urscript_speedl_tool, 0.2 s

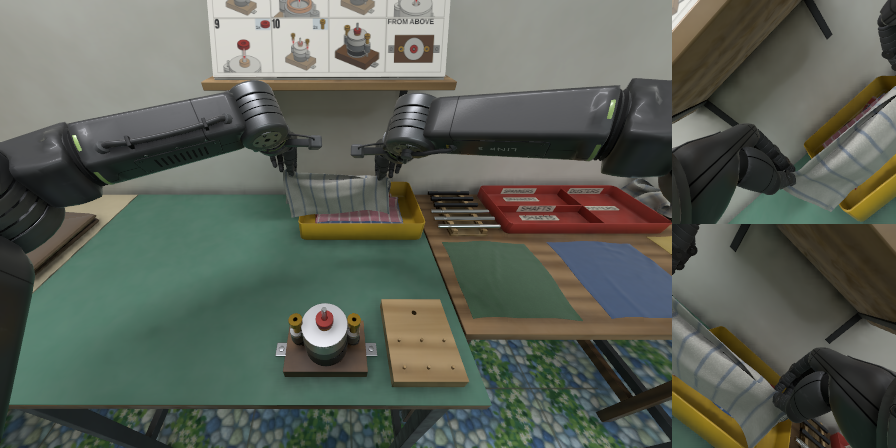R 98 279 492, 0 98 21, 0 -21 98, 0, tips 14 37 102, 17 49 105, 3 48 105, -11 44 103, -23 46 92. L -96 265 494, 0 98 21, -1 21 -98, 2, tips 11 -34 105, 16 -44 106, 3 -55 104, -11 -44 103, -23 -45 92. Base. Head 0 40. Camera 477, 0 65 76, 100 0 0

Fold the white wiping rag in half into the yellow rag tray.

speedl(in_tool([0.000, 0.000, 0.000, 0.00, 0.00, 0.00]), a=5) # right
rq_move(255) # right
set_thumb([0.000, 0.000, 0.000]) # right
set_index([0.000, 0.000, 0.000]) # right
set_middle([0.000, 0.000, 0.000]) # right
set_ring([0.000, 0.000, 0.000]) # right
set_little([0.000, 0.000, 0.000]) # right
speedl(in_tool([0.000, 0.000, 0.000, 0.00, 0.00, 0.00]), a=5) # left
rq_move(254) # left
set_thumb([0.000, 0.000, 0.000]) # left
set_index([0.000, 0.000, 0.000]) # left
set_middle([0.000, 0.000, 0.000]) # left
set_ring([0.000, 0.000, 0.000]) # left
set_little([0.000, 0.000, 0.000]) # left
set_base([0.054, -0.189, 0.00])
set_head([0.00, 0.00])
